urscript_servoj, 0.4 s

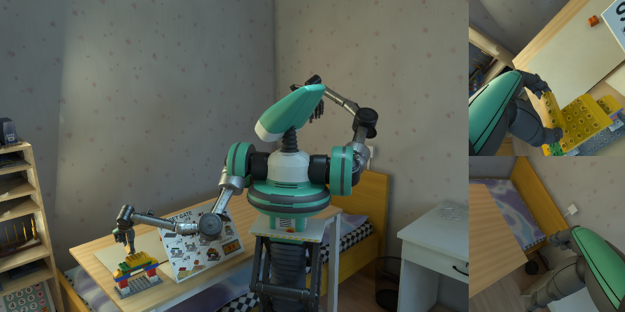R joints 121 17 -79 71 -99 96 -127, 528 -20 604, 0 0 -100, 100 0 0, 96, tips 15 -12 123, 21 106 124, 4 106 125, -13 107 122, -28 104 102. L joints -46 4 110 86 75 -83 -53, -216 644 176, 2 -2 -100, -67 -75 0, 58, tips 15 -11 124, 24 -84 125, 6 -84 125, -10 -43 56, -22 -42 51. Torso joints 374. Base. Camera -1419 -273 971, 91 32 -27, 32 -95 -4
servoj([2.1091, 0.2919, -1.3867, 1.2316, -1.7343, 1.6699, -2.2218]) # right
rq_move(0) # right
set_thumb([0.015, -0.012, 0.123]) # right
set_index([0.021, 0.106, 0.124]) # right
set_middle([0.004, 0.106, 0.125]) # right
set_ring([-0.013, 0.107, 0.122]) # right
set_little([-0.028, 0.104, 0.102]) # right
servoj([-0.8061, 0.0743, 1.9162, 1.5023, 1.3040, -1.4551, -0.9205]) # left
rq_move(101) # left
set_thumb([0.015, -0.011, 0.124]) # left
set_index([0.024, -0.084, 0.125]) # left
set_middle([0.006, -0.084, 0.125]) # left
set_ring([-0.010, -0.043, 0.056]) # left
set_little([-0.022, -0.042, 0.051]) # left
set_torso([0.374])
set_base([0.000, 0.000, 0.0000])

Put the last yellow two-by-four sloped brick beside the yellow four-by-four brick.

servoj([2.1072, 0.2920, -1.3878, 1.2324, -1.7352, 1.6682, -2.2215]) # right
servoj([-0.8312, 0.0748, 1.9575, 1.3837, 1.2892, -1.4096, -0.9442]) # left
rq_move(141) # left
set_thumb([0.017, -0.035, 0.121]) # left
set_index([0.023, -0.072, 0.124]) # left
set_middle([0.006, -0.072, 0.123]) # left
set_little([-0.021, -0.041, 0.051]) # left
set_torso([0.375])
set_base([0.000, 0.000, -0.0001])
